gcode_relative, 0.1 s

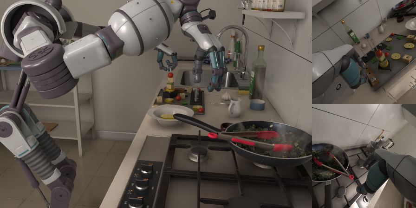R 627 -655 269, -3 -1 -100, 25 -97 1, 76, tips 21 10 153, 30 106 155, 5 106 155. L 672 166 121, 5 -9 -99, -87 48 -9, 0, tips 24 -46 133, 28 -67 136, 9 -54 93. Base. Camera 355 -1470 480, 14 94 -32, 99 -15 0

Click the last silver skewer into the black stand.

T1 G91 G1 X0.0 Y0.0 Z0.0 A0.0 B0.0 C0.0 S76.5
T2 G91 G1 X0.0 Y0.0 Z0.0 A0.0 B0.0 C0.0 S0.4
